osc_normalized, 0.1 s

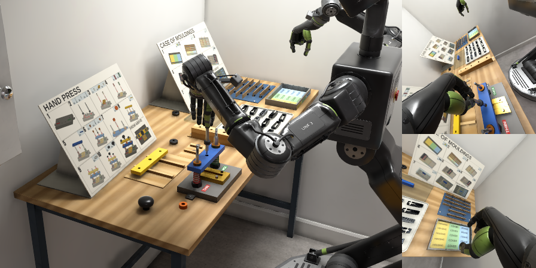R 343 -419 232, 0 1 -100, 94 -34 0, 27, tips 15 18 125, 15 75 126, 7 44 74, -10 40 66, -21 39 60. L 395 321 199, 0 1 -100, -26 96 1, 0, tips 15 -40 124, 21 -56 125, 4 -55 125, -12 -50 122, -28 -52 109. Base. Camera -184 1580 828, 39 -81 -43, -90 -44 2

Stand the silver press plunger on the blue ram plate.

[0.000, 0.000, 0.000, 0.000, 0.000, 0.000, 0.44, 0.000, 0.000, 0.000, 0.000, 0.000, 0.000, 0.000, 0.000, 0.000, 0.000, 0.000, 0.000, 0.000, 0.000, 0.000, 0.000, 0.000, 0.000, 0.000, 0.000, 0.000, 1.00, 0.000, 0.000, 0.000, 0.000, 0.000, 0.000, 0.000, 0.000, 0.000, 0.000, 0.000, 0.000, 0.000, 0.000, 0.000, 0.000, 0.000, 0.000]
